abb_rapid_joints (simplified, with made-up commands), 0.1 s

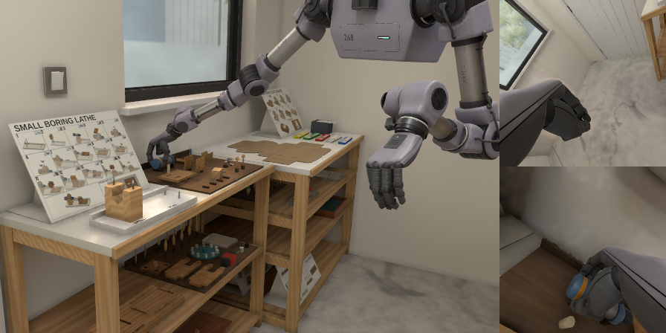R joints 13 43 31 31 -25 35, 348 -772 43, 7 4 -100, 49 -87 0, 36, tips 15 21 124, 23 72 125, 5 72 125, -11 41 60, -27 38 55. L joints -20 10 135 0 -80 0, 345 322 213, -3 16 -99, -100 5 4, 0, tips 15 -41 124, 21 -51 125, 5 -50 125, -11 -51 122, -29 -52 109. Torso joints 787. Base. Camera 1068 859 493, -56 -79 -25, -82 57 4
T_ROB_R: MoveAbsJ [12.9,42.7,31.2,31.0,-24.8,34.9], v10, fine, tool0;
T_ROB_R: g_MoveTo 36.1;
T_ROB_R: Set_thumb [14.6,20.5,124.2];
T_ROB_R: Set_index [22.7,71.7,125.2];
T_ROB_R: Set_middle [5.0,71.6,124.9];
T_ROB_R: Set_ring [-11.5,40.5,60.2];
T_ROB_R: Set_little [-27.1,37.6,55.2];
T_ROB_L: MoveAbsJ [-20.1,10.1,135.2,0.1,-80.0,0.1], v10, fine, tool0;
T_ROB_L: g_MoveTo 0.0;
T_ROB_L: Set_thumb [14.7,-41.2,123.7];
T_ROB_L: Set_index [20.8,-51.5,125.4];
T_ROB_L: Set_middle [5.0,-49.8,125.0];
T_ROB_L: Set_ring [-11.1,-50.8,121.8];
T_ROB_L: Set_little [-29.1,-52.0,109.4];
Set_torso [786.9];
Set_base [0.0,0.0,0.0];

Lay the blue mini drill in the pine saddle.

T_ROB_R: MoveAbsJ [12.9,42.7,31.3,31.1,-24.8,34.8], v10, fine, tool0;
T_ROB_R: g_MoveTo 21.4;
T_ROB_R: Set_thumb [18.8,57.6,110.7];
T_ROB_R: Set_index [20.7,51.6,119.4];
T_ROB_R: Set_middle [5.0,52.6,117.9];
T_ROB_R: Set_ring [-11.5,41.0,57.5];
T_ROB_R: Set_little [-27.1,38.0,53.6];
T_ROB_L: MoveAbsJ [-20.1,10.0,135.2,0.1,-80.0,0.1], v10, fine, tool0;
T_ROB_L: Set_thumb [15.2,-44.5,122.2];
T_ROB_L: Set_index [20.8,-48.7,124.5];
T_ROB_L: Set_middle [5.0,-49.0,124.6];
T_ROB_L: Set_ring [-11.4,-50.7,121.8];
T_ROB_L: Set_little [-29.1,-51.9,109.4];
Set_base [0.1,0.0,0.0];
